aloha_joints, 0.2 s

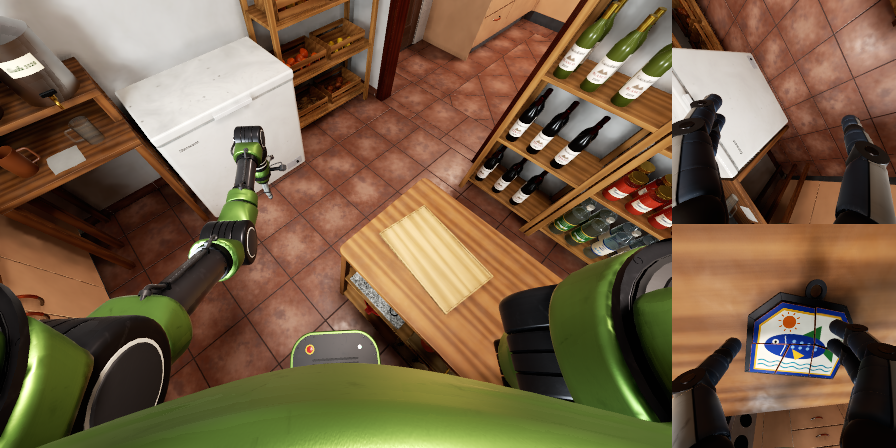R joints 95 20 56 24 -102 42, 81 -676 65, -6 -7 -100, -74 -67 9, 97, tips 0 -57 145, 12 57 147, -12 57 147. L joints 0 37 56 0 -104 0, 726 219 225, 48 0 -88, -88 0 -48, 126, tips 0 75 145, 12 -74 147, -12 -74 147. Torso joints 791. Base. Camera 98 -6 997, 47 -2 -88, -5 -100 0
[0.000, 0.645, 0.977, 0.000, -1.820, -0.001, 1.00, 0.000, 0.075, 0.145, 0.012, -0.074, 0.147, -0.012, -0.074, 0.147, 1.654, 0.354, 0.971, 0.421, -1.774, 0.738, 0.77, 0.000, -0.057, 0.145, 0.012, 0.057, 0.147, -0.012, 0.057, 0.147, 0.791, 0.000, 0.000, 0.000]

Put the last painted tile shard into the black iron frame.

[0.001, 0.645, 0.976, 0.000, -1.820, -0.002, 1.00, 0.000, 0.075, 0.145, 0.012, -0.074, 0.147, -0.012, -0.074, 0.147, 1.662, 0.199, 1.314, 0.437, -1.833, 0.755, 1.00, 0.000, -0.074, 0.146, 0.012, 0.071, 0.147, -0.012, 0.071, 0.148, 0.791, 0.000, 0.000, 0.000]
